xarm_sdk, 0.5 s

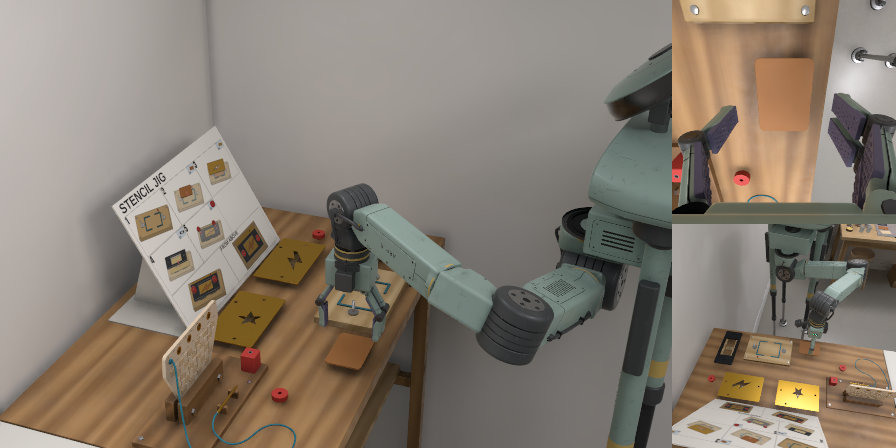R 591 245 73, 0 0 -100, -98 -19 0, 93. Base. Camera -104 1495 1048, 44 -76 -47, -86 -51 1
arm.set_servo_cartesian([590.6, 245.4, 73.5, 179.9, 0.0, -78.9])
arm.set_gripper_position(657)
base.move(0.0, 0.0, 0.0)

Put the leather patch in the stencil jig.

arm.set_servo_cartesian([589.5, 246.1, 32.2, 179.9, -0.1, -78.4])
arm.set_gripper_position(587)
base.move(-0.2, -0.1, 0.0)
